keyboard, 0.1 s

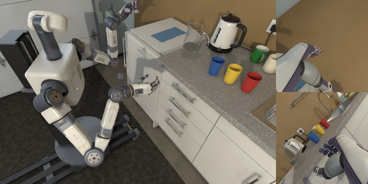R 79 609 697, 48 8 87, 88 -6 -47, 42, tips 15 18 125, 21 74 126, 4 75 125, -12 75 122, -27 76 109. L 2 425 1218, 98 -17 8, 10 16 -98, 96, tips 15 12 123, 21 -106 124, 4 -106 125, -13 -107 122, -28 -104 102. Base. Camera 830, 0 72 69, 100 -1 0

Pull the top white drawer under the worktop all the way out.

R> d7 f8 s4 k3 l2 x4 index 0 -2 0 middle 0 -2 0 ring 0 -1 0
